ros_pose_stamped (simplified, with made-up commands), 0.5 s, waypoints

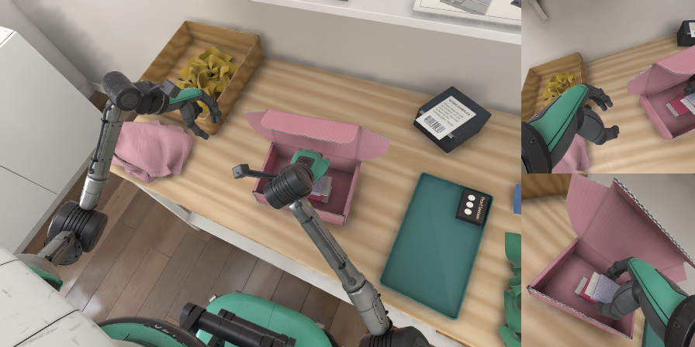R 502 -77 100, 0 0 -100, 100 0 0, 49, tips 15 15 124, 23 79 125, 6 79 125, -10 43 56, -22 42 51. L 541 163 188, -16 -34 -93, -99 1 17, 40, tips 15 -20 124, 23 -74 125, 6 -74 125, -10 -40 66, -22 -39 60. Base. Camera 214 -214 776, 36 32 -88, 34 -92 -19
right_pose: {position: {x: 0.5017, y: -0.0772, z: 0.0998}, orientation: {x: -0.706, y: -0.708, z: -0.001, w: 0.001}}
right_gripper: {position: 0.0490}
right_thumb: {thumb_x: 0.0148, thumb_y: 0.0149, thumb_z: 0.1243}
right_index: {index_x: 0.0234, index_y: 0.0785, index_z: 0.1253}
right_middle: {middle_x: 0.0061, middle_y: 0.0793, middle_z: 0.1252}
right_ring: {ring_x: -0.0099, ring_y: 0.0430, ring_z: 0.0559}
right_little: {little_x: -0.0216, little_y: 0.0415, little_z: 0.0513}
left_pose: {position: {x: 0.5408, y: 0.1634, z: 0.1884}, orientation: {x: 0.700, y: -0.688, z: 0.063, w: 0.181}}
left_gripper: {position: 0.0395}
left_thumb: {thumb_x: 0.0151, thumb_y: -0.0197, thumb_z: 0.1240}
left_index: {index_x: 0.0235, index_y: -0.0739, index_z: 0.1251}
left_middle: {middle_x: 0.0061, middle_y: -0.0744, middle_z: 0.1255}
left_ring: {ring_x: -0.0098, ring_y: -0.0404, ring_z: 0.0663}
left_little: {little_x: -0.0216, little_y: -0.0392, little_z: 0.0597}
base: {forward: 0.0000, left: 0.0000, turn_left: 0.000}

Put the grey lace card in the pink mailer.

right_pose: {position: {x: 0.5174, y: -0.0762, z: 0.0350}, orientation: {x: -0.706, y: -0.708, z: -0.004, w: 0.000}}
right_gripper: {position: 0.0346}
right_thumb: {thumb_x: 0.0160, thumb_y: 0.0369, thumb_z: 0.1201}
right_index: {index_x: 0.0225, index_y: 0.0664, index_z: 0.1234}
right_middle: {middle_x: 0.0057, middle_y: 0.0682, middle_z: 0.1225}
right_ring: {ring_x: -0.0102, ring_y: 0.0425, ring_z: 0.0561}
right_little: {little_x: -0.0211, little_y: 0.0411, little_z: 0.0517}
left_pose: {position: {x: 0.5408, y: 0.1625, z: 0.1885}, orientation: {x: 0.700, y: -0.688, z: 0.063, w: 0.181}}
left_gripper: {position: 0.0393}
left_thumb: {thumb_x: 0.0153, thumb_y: -0.0195, thumb_z: 0.1240}
left_index: {index_x: 0.0235, index_y: -0.0741, index_z: 0.1252}
left_middle: {middle_x: 0.0061, middle_y: -0.0738, middle_z: 0.1251}
left_ring: {ring_x: -0.0098, ring_y: -0.0405, ring_z: 0.0667}
left_little: {little_x: -0.0214, little_y: -0.0392, little_z: 0.0597}
base: {forward: -0.0001, left: 0.0001, turn_left: 0.000}
